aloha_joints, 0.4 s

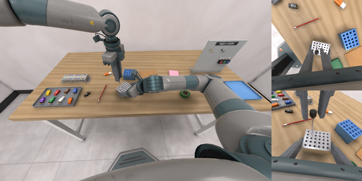R joints 65 38 -76 139 -144 76 -123, 540 -21 34, 56 48 -67, 65 -76 0, 95. L joints 118 16 -108 102 -65 76 140, 543 10 144, 0 0 -100, 87 -49 0, 25. Torso joints 571. Camera 132 -15 493, 64 -12 -76, -18 -98 0
[2.059, 0.283, -1.888, 1.789, -1.139, 1.321, 2.437, 0.20, 1.131, 0.655, -1.327, 2.419, -2.522, 1.325, -2.154, 0.74, 0.571]

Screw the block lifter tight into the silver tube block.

[2.095, 0.270, -1.938, 1.787, -1.105, 1.279, 2.796, 0.20, 1.131, 0.655, -1.326, 2.418, -2.519, 1.324, -2.154, 0.70, 0.571]
